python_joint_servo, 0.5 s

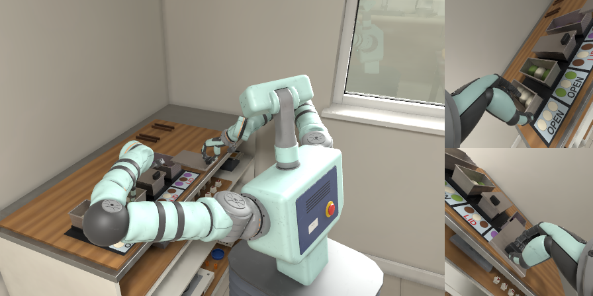R joints 102 73 -82 138 72 -80 107, 471 -118 137, 21 5 -98, 94 27 21, 9, tips 14 29 103, 18 50 105, 4 50 104. L joints 117 98 -91 132 101 -78 85, 461 271 185, 0 0 -100, -100 0 0, 26, tips 13 -13 105, 12 -65 105, 6 -37 62. Torso joints 196. Base. Camera -380 798 849, 57 -67 -47, -76 -65 -1
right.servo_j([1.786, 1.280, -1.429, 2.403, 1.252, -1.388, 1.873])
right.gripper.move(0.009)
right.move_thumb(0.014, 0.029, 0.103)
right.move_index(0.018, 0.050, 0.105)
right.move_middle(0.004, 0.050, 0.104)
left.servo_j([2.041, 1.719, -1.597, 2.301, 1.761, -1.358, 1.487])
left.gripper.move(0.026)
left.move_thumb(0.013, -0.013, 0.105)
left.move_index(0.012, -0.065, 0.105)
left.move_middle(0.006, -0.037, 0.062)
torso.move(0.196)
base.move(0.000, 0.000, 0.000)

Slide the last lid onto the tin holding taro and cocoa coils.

right.servo_j([1.777, 1.263, -1.435, 2.423, 1.237, -1.411, 1.911])
right.gripper.move(0.000)
right.move_thumb(0.016, 0.048, 0.096)
right.move_index(0.017, 0.034, 0.098)
right.move_middle(0.004, 0.044, 0.101)
left.gripper.move(0.025)
left.move_thumb(0.013, -0.012, 0.105)
left.move_index(0.012, -0.064, 0.105)
base.move(0.000, 0.000, -0.001)
